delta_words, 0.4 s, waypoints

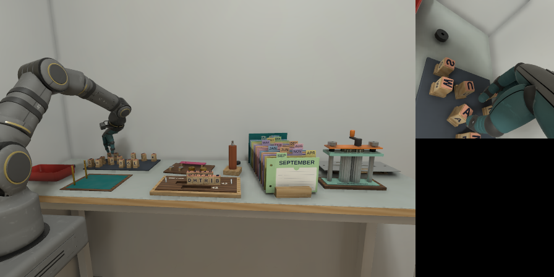R -433 224 955, 1 100 1, -77 0 64, 13, tips 13 21 104, 13 58 105, 5 36 62. Base. Camera 292, 0 18 98, 100 2 0

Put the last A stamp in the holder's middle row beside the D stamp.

R left 1 down 30 ccw 2t500500500i500500500m500500499 B500500500
